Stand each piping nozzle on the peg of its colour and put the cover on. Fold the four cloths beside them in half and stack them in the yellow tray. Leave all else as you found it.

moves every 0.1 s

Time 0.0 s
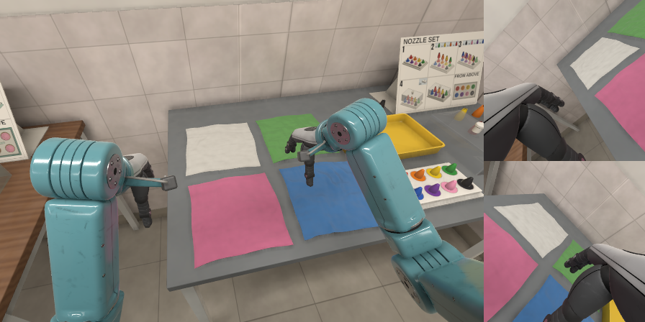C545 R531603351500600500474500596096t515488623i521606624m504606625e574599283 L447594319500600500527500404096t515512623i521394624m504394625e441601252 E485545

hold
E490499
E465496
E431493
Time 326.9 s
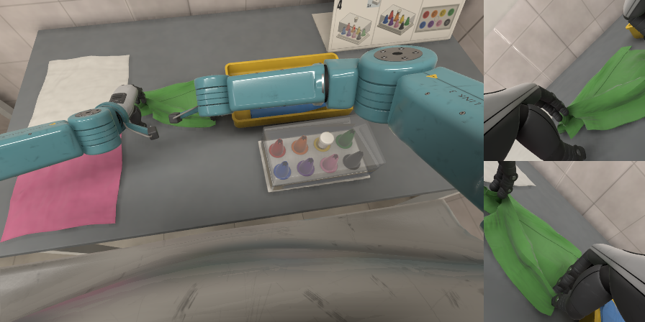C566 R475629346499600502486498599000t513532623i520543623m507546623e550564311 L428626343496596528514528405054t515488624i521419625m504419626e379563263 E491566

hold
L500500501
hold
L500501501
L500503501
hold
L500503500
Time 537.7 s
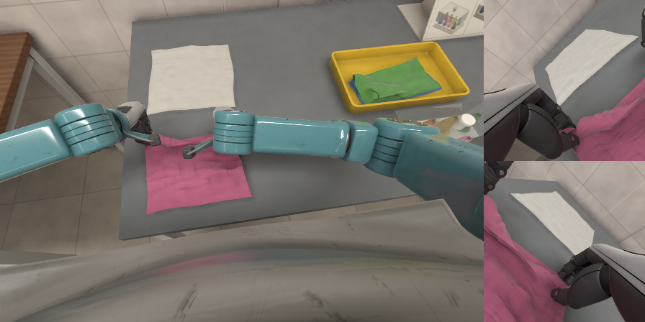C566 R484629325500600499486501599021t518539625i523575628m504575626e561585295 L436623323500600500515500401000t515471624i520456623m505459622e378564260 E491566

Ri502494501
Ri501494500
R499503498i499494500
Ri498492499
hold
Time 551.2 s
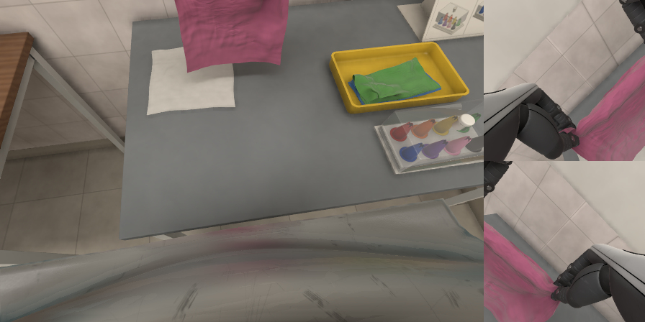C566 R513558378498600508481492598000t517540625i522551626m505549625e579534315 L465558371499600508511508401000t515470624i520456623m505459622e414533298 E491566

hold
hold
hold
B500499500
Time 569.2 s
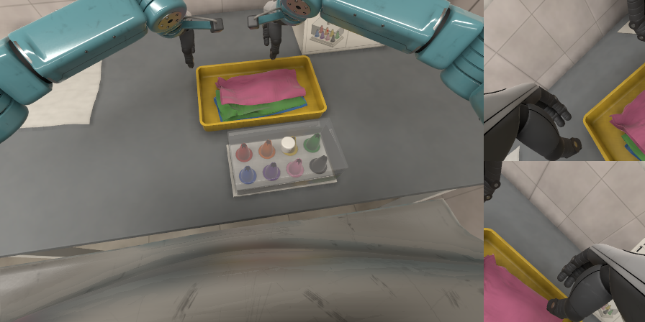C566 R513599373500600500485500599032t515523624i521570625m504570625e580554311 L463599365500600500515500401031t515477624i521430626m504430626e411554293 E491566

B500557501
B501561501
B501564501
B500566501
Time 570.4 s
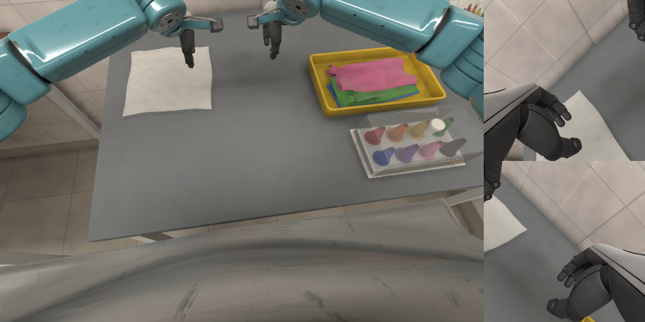C566 R513599373501600500485500599032t515523624i521570625m504570625e580554311 L464599365500600500515500401031t515477624i521430626m504431626e411554293 E491566

B500537500
B500529500
B500521500
B500513500
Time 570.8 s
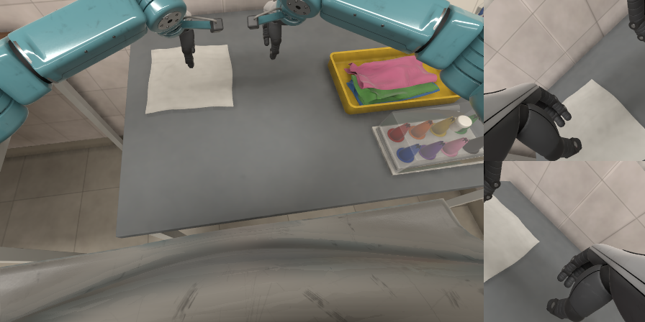C566 R513599373501600500485500599032t515523624i521570625m504570625e580554311 L464599365500600500515500401031t515477624i521430626m504431626e411554293 E491566

hold
hold
R500501500 L500500500 B500500500
R494504498t500494500i500506500m500506500 L495504498t500506500i500495500m500494500
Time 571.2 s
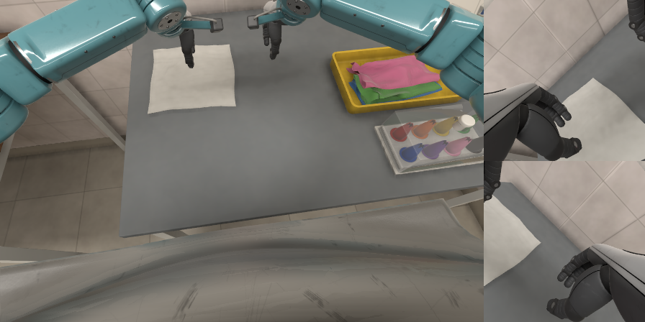C566 R513599373501600500485500599032t515523624i521570625m504570625e579554311 L463599365500600500515500401031t515477624i521430626m504431626e410554292 E491566

R487508495t500489500i500511500m500512500 L487509496t500511500i500489500m500488500
R482512492t500489500i500511500 L482513494t500512500i500489500m500488500
R479516490 L479515492t500508500
R476517489 L476517491
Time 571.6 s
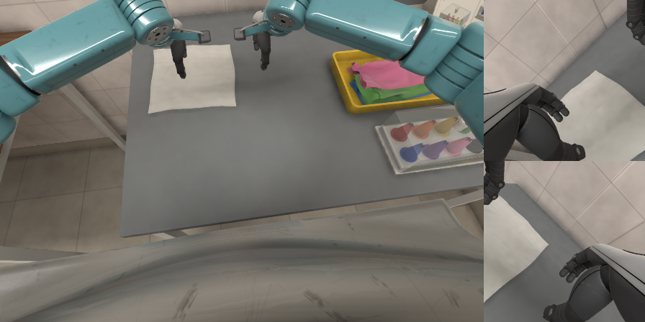C566 R506604370500600500485500599054t515513624i521581625m504582625e575557311 L457604363500600500515500401054t515488624i521419626m504418626e405556289 E491566

R475517489500501500500 L475518491
R476517489t500499500 L476517492500501500500
R476518489 L477517492
R476518489 L476518492
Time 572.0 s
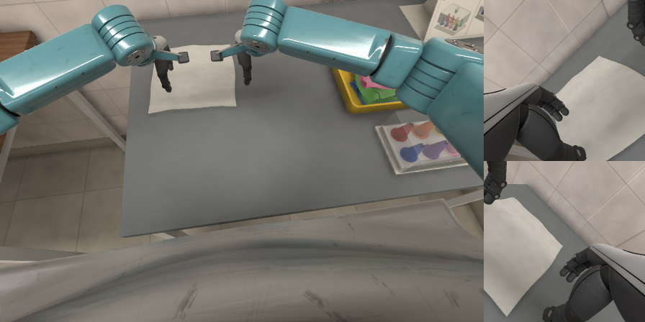C566 R496611365500600500486500599056t515511624i521582625m504582625e567562311 L446611359500600500514500401056t515489624i521418626m504417626e397560283 E491566

R476518489500500501500e481508499 L477519492e485503488
R479521491e483508498 L480522493
R483523493 L484524494
R489525495 L489524496
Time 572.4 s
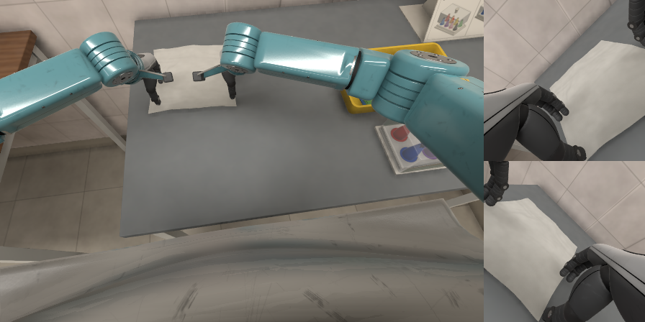C566 R487620361500600500486500599056t515511624i521582625m504582625e559566310 L438620356500600500514500401056t515489624i521418626m504417626e392562278 E491566

R493523497 L493522497
R497518498 L496517499
R498513498 L498512499
L500507499
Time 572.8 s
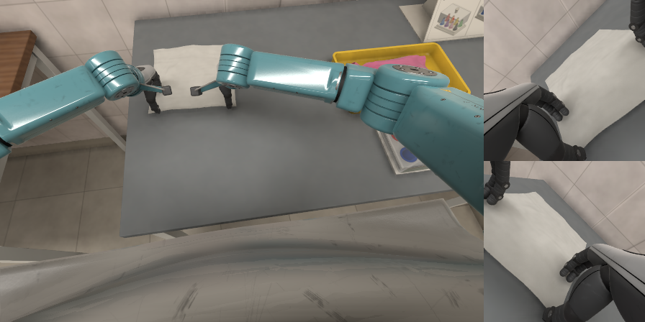C566 R484628360500600500486500599056t515511624i521582625m504582625e556569308 L436628355500600500514500401056t515489624i521418626m504417626e392565276 E491566

R499502500
hold
hold
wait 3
R501500500 L500499501
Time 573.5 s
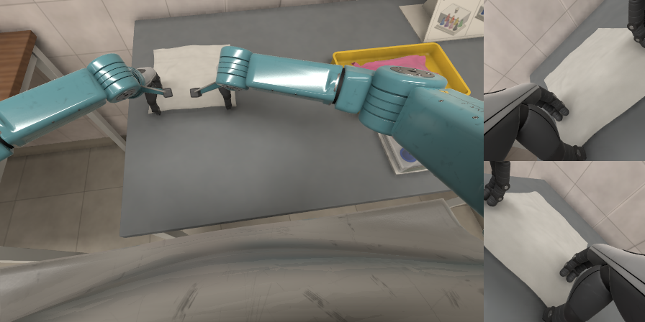C566 R484629360500600500486500599056t515511624i521582625m504582625e556570308 L436629355500600500514500401056t515489624i521418626m504417626e392566276 E491566

hold
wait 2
L501501500
R500502500 L501502500
R500503501 L500503500
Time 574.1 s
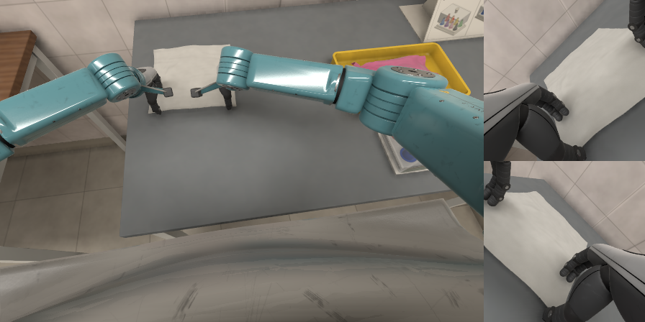C566 R484629360500600500486500599056t515511624i521582625m504582625e556570308 L436629355500600500514500401056t515489624i521418626m504417626e392566276 E491566

R500504500 L500504500
R500504500 L500504499
R500504500m500501501 L500504499
L500504500499500500500
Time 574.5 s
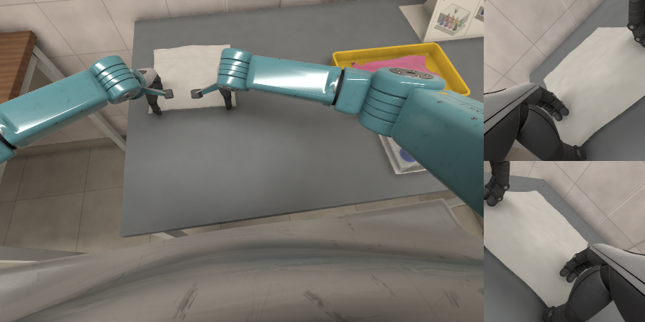C566 R484630360499600500486499599055t515511624i521582625m504581625e555570308 L436630355500600501514501401056t515489624i521418626m504417625e392566276 E491566

R500504499i500501500m500502501 L500504500
hold
Li500499500
L500505499
Ri500501500m501502501
hold
Rm501503501
hold
R500504500m500503502 L500504499
hold
R500504500500500500500 L500504499499500500500i500498499
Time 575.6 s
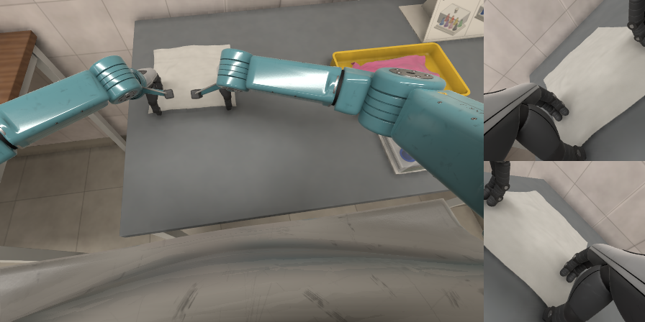C566 R484630360500600501486499599056t515511624i521583625m504581625e555570308 L436630356500600501514501401056t515489624i521418626m504417625e393566276 E491566

hold
Rm501504501 Li500499500
Li500501500
Rm501505501 L500505500
R500503500 Li500501500
hold
Rm500505501 Lt501499500
hold
R500504500
L500504499
R500503500500500500500
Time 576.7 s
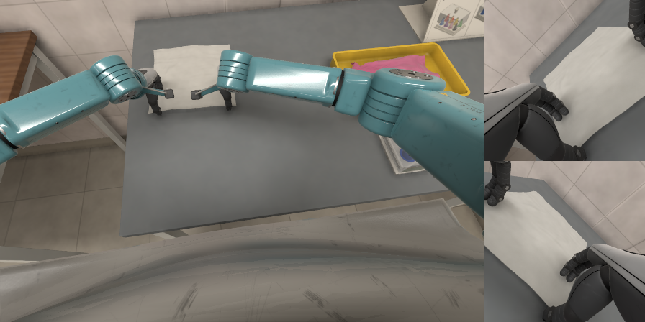C566 R484630360500600502487498599056t515512624i521583625m504582625e556570308 L436630356500600501514501401056t515489624i521418625m504418625e393566276 E491566

Rm500505501
R500504500t500499500 Lm501500501
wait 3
Lm500500501
L500505499500501500500t499500500
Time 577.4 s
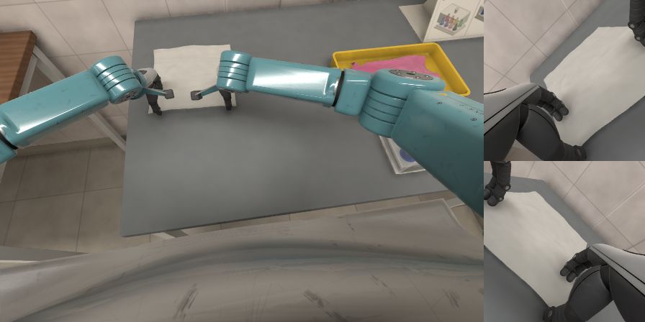C566 R484630360500600502487498599056t515512624i521583625m504583626e556571308 L436630356500600501514501401056t516489624i521418625m504418625e393566276 E491566

Rm500504500
Rt500498500
L500504499
R501503501
Lm500499500
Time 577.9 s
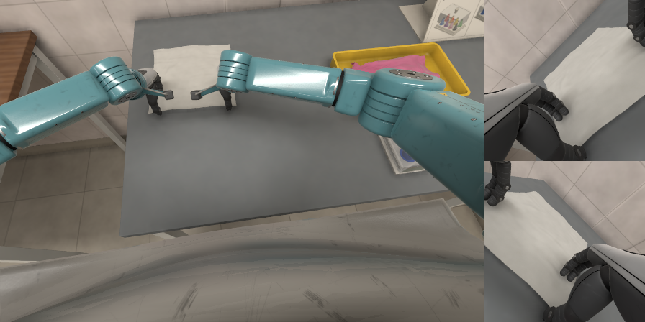C566 R484630360499600502486498599057t515511624i521583625m504584625e556570308 L436630355500600502514502401056t516489624i521418625m504418626e392566276 E491566

Rm500502501
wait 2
R501503500t500505500i500495500m500496500 Lt499495500i500505500m500505500
R501503499m500495500 L500504499
Ri500495500 L500504498t500495500i500505500
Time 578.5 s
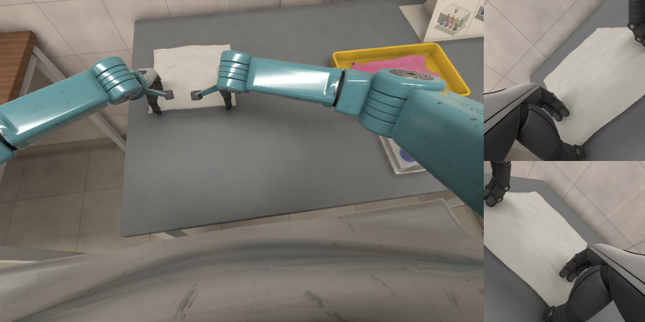C566 R484630360499600502486498599053t515513624i521579625m504582626e556571308 L436630355500600502513502401052t515487624i521422625m504418626e392566276 E491566

R501503499t500505500i500495500m500495500 Lt500495500i500505500m500501500
R501503498i500495500m500495500 L500504498i500505500
Rt500504500i500495500m500495500 L500504498i500504500
Rt500504500i500495500m500494500 L500504498t500495500i500504500
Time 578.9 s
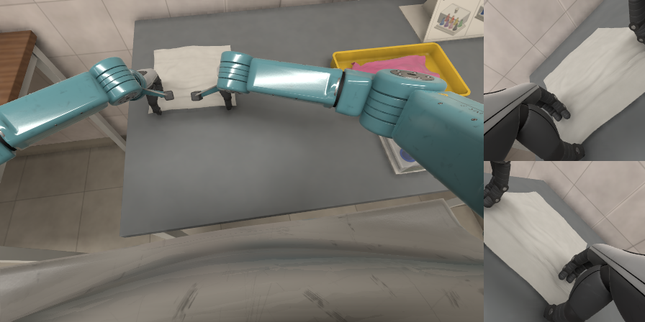C566 R484629360499600502486498599047t515515624i521574625m504580626e556571308 L436630355500600502513502401048t515485624i521427625m504418626e392566275 E491566

R501504498t500505500i500495500 L500504498i500504500m500501500
Ri500495500m500499499 L500504498t500495500i500504500m500501500
R501504498t500505500i500495500 L499504498t500495500i500504501
R501504498t500505500i500495500 L499504498t501495500i500504501m500501500
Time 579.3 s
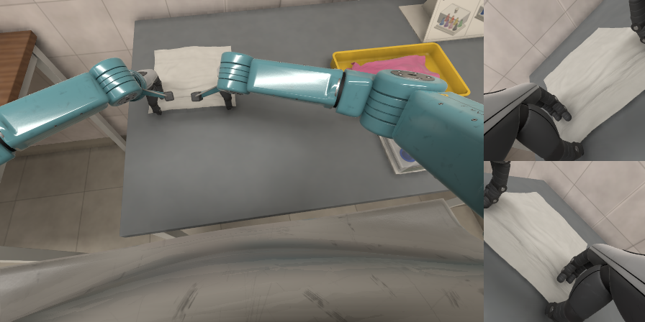C566 R485630359499600502486498599040t515518625i521567625m504579625e556571308 L436630354500600501513502401043t515483625i521431626m504417626e392567275 E491566

Rt500505500i500495500 L499504498t501495500i500505500
R500503499t500505500i500495500 L499504498t500495500i500508500
R501503499t500505500i500495500 L500504497t500495500i500508499
R501504499t500506500i500494500 Lt500494500i500506499
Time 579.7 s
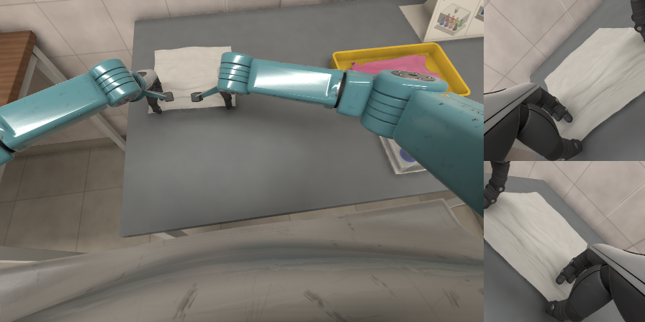C566 R485629359499600502486498599035t515521625i521564626m504579625e557571307 L436629354500600502513502401036t515478625i521434627m504418626e392567275 E491566

R501504498t500507499i500493499 L500505497t500495500i500503499
Ri500497499 L500505497t500495500
R500505497t500505500 L499504497t500495500
Lt500494500
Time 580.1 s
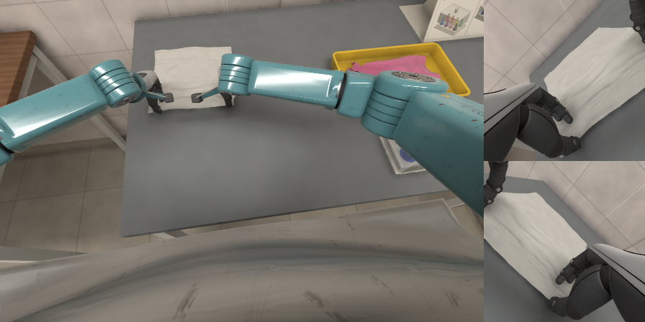C566 R485629358499600502487497599029t515528624i521564626m504579625e557571307 L436629353500600501513501401031t515473625i521437626m504418626e391567275 E491566

R500504497t500503500 L499505498t500494500
R501505497t500504500 L500505498t500494500
Rt500504500 Lt500493500
R500505497i500498499 L499504499t500493499
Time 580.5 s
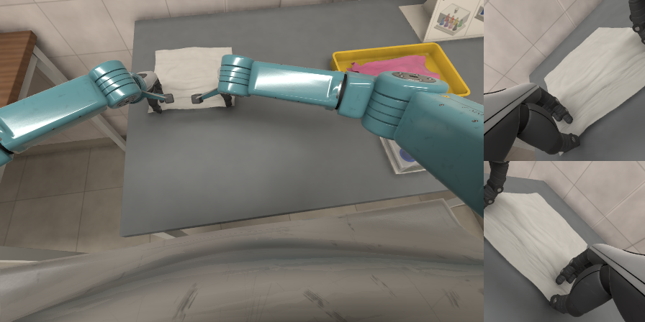C566 R485629358499600502487498599025t515531625i521564626m504579625e557571307 L436629353500600501513501401028t515470626i521437626m504418626e391567275 E491566

Rt500504500 L499504499t501492499
R501505498t500504500 L499505499t500491499
Rt500504500 L499504499
R501504499t500504500i500501500 Lt500491499
